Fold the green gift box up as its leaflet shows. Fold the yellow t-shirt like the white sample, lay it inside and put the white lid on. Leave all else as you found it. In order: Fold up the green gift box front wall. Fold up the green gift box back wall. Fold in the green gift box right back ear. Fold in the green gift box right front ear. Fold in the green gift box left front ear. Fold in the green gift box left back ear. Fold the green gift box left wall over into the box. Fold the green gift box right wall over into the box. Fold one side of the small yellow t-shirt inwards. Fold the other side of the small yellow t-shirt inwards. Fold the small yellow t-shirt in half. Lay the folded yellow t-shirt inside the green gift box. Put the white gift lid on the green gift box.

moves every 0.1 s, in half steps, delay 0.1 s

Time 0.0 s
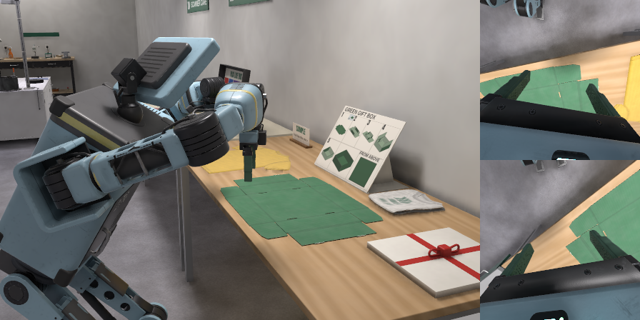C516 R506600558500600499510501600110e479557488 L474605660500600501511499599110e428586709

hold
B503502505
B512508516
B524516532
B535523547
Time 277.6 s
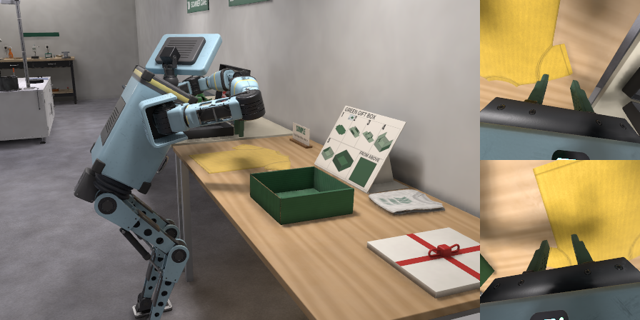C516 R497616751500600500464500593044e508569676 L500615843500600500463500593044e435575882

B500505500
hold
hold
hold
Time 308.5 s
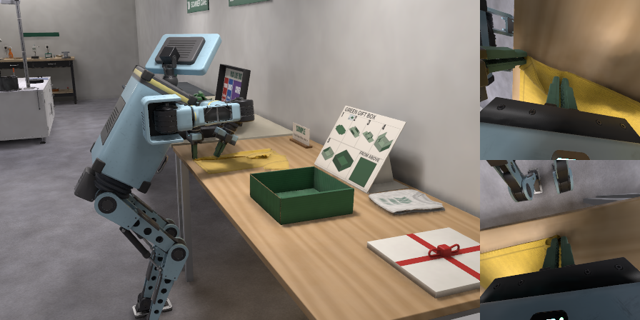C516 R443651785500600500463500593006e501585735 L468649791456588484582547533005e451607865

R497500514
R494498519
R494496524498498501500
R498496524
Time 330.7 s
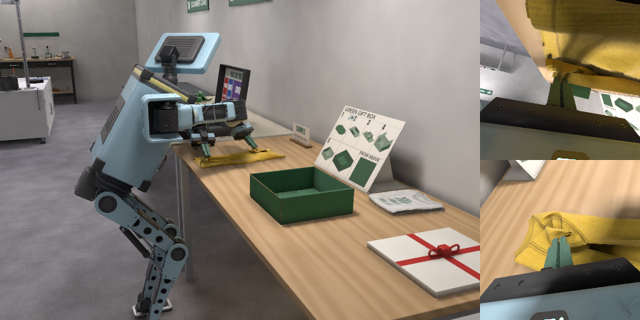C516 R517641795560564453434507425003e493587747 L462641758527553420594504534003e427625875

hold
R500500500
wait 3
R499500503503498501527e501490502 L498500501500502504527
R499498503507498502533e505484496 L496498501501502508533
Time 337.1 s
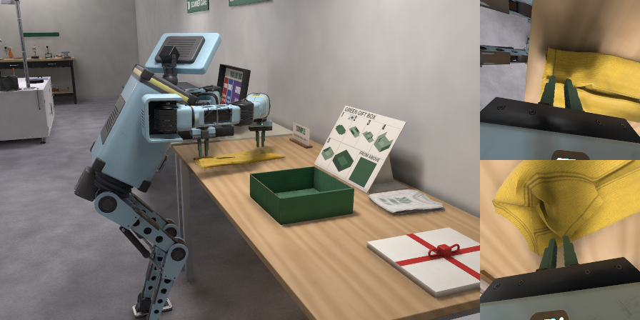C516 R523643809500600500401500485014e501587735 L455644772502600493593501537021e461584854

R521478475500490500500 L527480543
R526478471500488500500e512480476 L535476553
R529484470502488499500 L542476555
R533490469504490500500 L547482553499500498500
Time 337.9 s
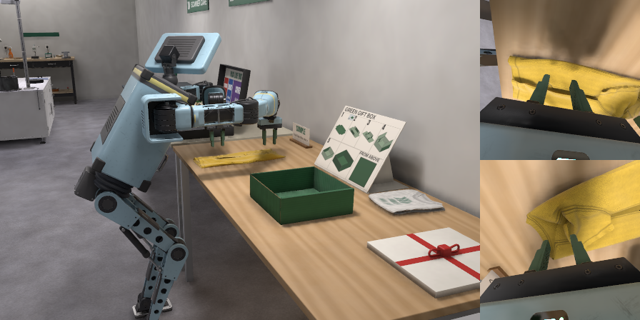C516 R535638797500600503404500471040e506584724 L472636791502600493593501537040e450581870

R538502471504492500500 L566500535
R537506473504492500500 L566500535
R532514482503494501500 L566500535
R525520493 L566500535
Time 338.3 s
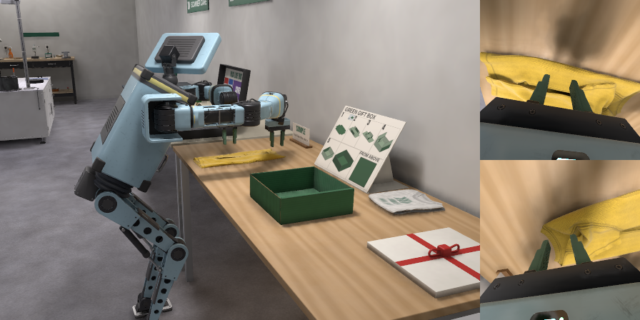C516 R543639790499600506407501464040e507585719 L487636799502600493593501537040e449581871

R518520502 L566500535e506496493
R511516502 L566500533
R504510500 L568500533
L567504531
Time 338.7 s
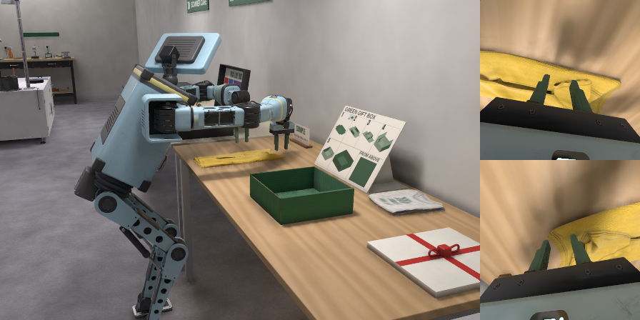C516 R547643790498600506407500463040e507588722 L502636806502600493593501537040e451581869

L568508528501500497500
L568512528
L568516524e524504468
L568520522e527504462
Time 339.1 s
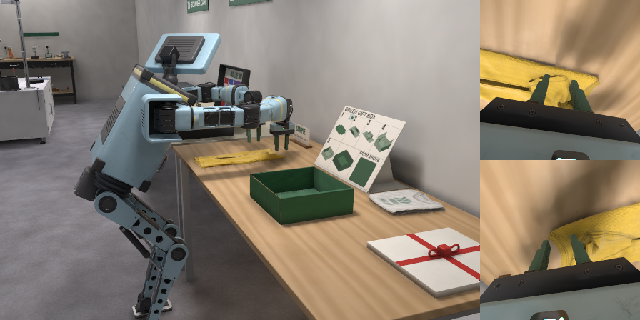C516 R548644790498600506407501463040e507588722 L517637813502600493593501537040e455583864

L563518519
L556518518
L543514514
L531510508
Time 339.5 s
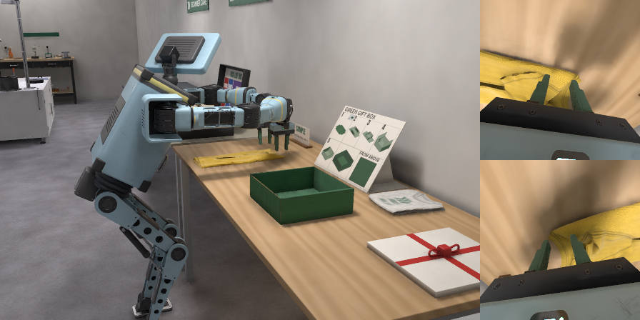C516 R548644790498600506407501463040e507588722 L530642817502600493593501537040e460585856

L517506505
hold
hold
hold
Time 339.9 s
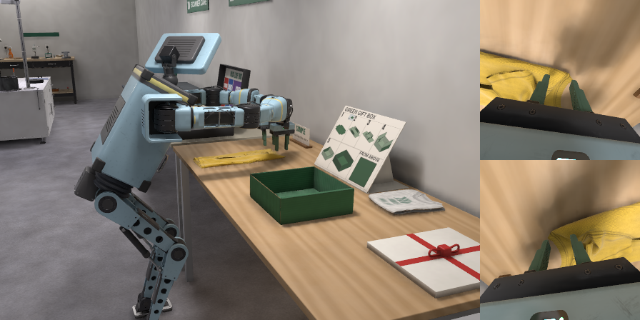C516 R548644790498600506407501463040e507588722 L534643818502600493593501537040e462586852

R498510501498500501497 L499508496503500501497
R497522499496500501497 L498518494505500502497
R495526498496498501500 L498524494505500502500
R495524498496500501500 L499522496505498502500
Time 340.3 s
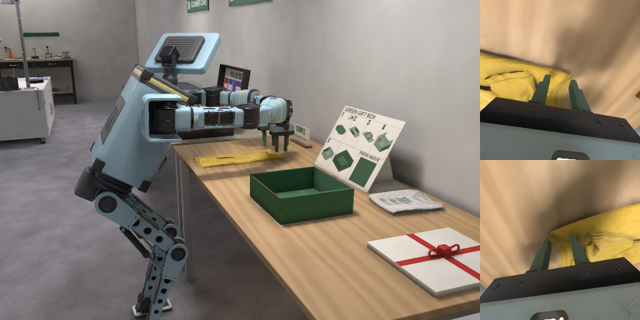C516 R547646790498600505407499463037e506589723 L534645818501600495593501537037e463587851

R496522500496500501500 L499522496503498503500
R496522500496500500500 L498522494503500503500
R497514499
hold
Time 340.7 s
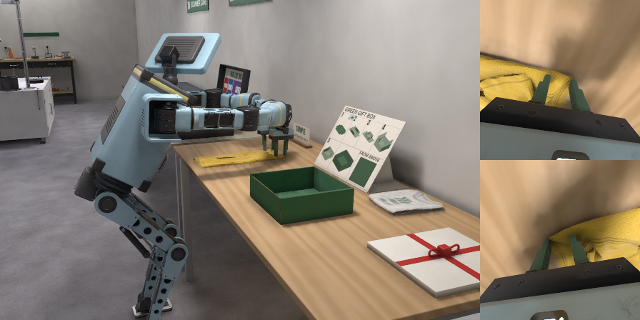C516 R546651789497600502407498463037e506592724 L534650816499600498593502537037e464589848

hold
L500500500
L500502500
R500504500 L500504500
R500506500 L500506500
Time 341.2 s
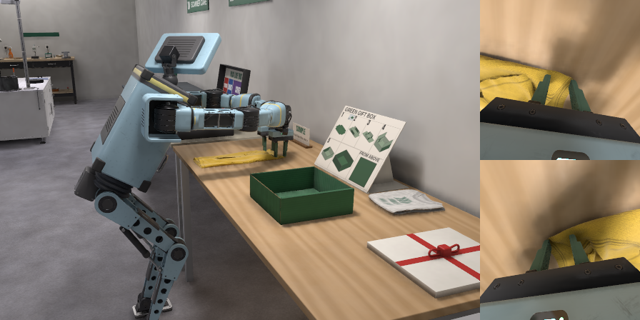C516 R546651789497600502407498463037e506592724 L534650816499600498593502537037e464589848

R500508500 L500508500
R500508500 L500508500
R500508500 L500508500
hold
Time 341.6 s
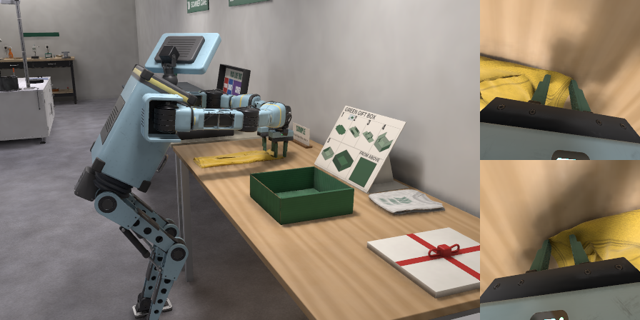C516 R546652789497600502407498463037e506592724 L534651816499600498593502537037e464590848

hold
R500508500499500503500 L500508500499500503500
R500508500498500505500 L500508500498500505500
R500508500498500505500 L500508500498500505500
R500508500
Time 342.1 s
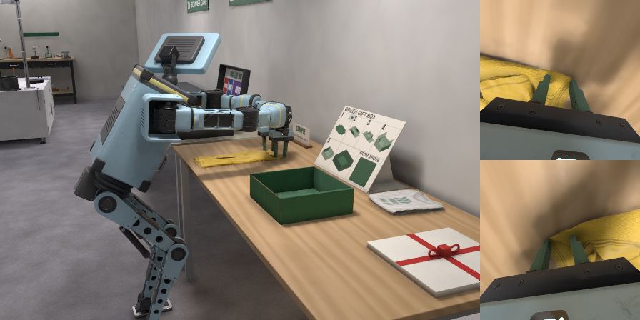C516 R546652789495600501407496463037e505592726 L534651816497600497593504537037e464590847

hold
hold
R500510500
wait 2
R500508500501500502494 L500508500501500502494
R497508499 L497508499
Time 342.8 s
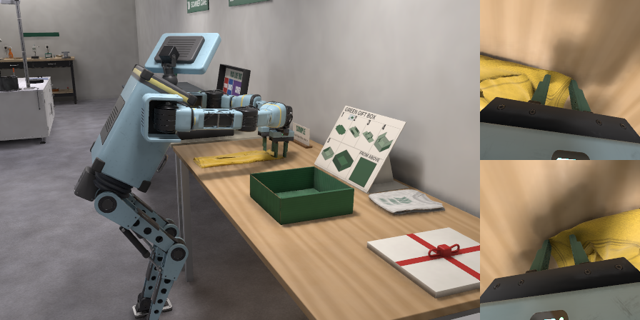C516 R546652789494600500407495463035e504592727 L534651816496600496593505537037e465590846

R497508499499500503497 L495508498501500502490
R496510500
R496508500499500503494 L497510499499500503497
R495508498 L495510498
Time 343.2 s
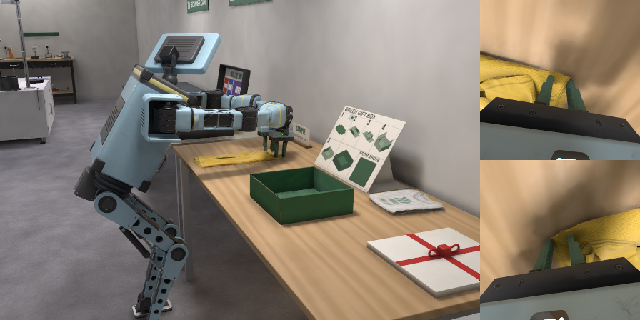C516 R545652789493600500407493463029e504592727 L533651816495600497593506538026e464590846

R495510498499500503496 L495508498499502503496
R495508498 L495508498
R495508498499500503495 L496510500501500502495
R495510498 L495508498
